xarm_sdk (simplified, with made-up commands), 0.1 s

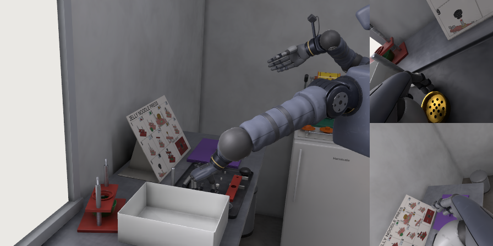R 458 109 503, 38 84 -38, 81 -50 -30, 96, tips 15 -12 123, 21 106 124, 4 106 125, -13 107 122, -28 104 102. L 392 458 23, 0 0 -100, -51 -86 1, 74, tips 15 -2 124, 24 -91 125, 6 -91 125, -10 -40 66, -21 -39 59. Base. Camera -732 1150 711, 84 -46 -30, -47 -88 4
right.set_servo_cartesian([458.1, 109.4, 503.5, -142.0, -60.8, 24.0])
right.set_gripper_position(850)
right.move_thumb(14.9, -12.1, 123.1)
right.move_index(21.1, 105.7, 124.2)
right.move_middle(3.9, 106.3, 125.3)
right.move_ring(-12.6, 106.7, 121.6)
right.move_little(-28.2, 104.4, 102.2)
left.set_servo_cartesian([391.8, 458.1, 23.1, 179.6, 0.1, -30.4])
left.set_gripper_position(657)
left.move_thumb(14.9, -2.0, 124.4)
left.move_index(23.9, -91.1, 125.0)
left.move_middle(6.4, -91.2, 125.2)
left.move_ring(-9.7, -40.1, 66.1)
left.move_little(-21.2, -38.7, 59.3)
base.move(0.0, 0.0, 0.0)

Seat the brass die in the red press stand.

right.set_servo_cartesian([458.0, 109.2, 503.5, -141.9, -60.8, 23.9])
right.move_thumb(14.9, -12.0, 123.1)
left.set_servo_cartesian([391.8, 457.6, 23.6, 179.6, 0.0, -30.4])
left.set_gripper_position(610)
left.move_thumb(14.9, -6.0, 124.4)
left.move_index(23.9, -85.1, 125.0)
left.move_middle(6.4, -87.2, 125.2)
left.move_ring(-9.8, -40.4, 66.3)
left.move_little(-21.0, -38.8, 59.3)
